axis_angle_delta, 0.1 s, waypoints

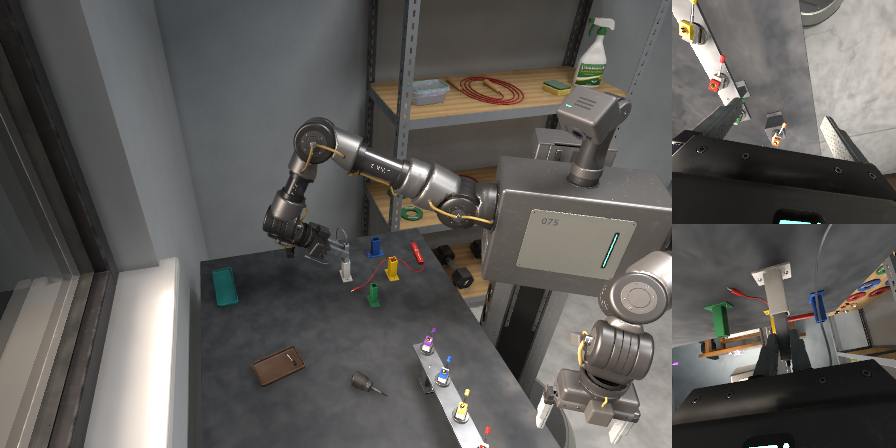R 20 -564 103, -38 73 -57, -89 -46 0, 17. L 527 -23 208, 0 0 -100, 0 100 0, 110. Base. Camera 1071 -319 975, -79 -20 -58, -24 97 -1

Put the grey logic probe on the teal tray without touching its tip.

right position: 0.0 0.0 1.0; gripper: 0.0
left position: 0.0 0.0 0.1
base: 0.0 0.0 0.0
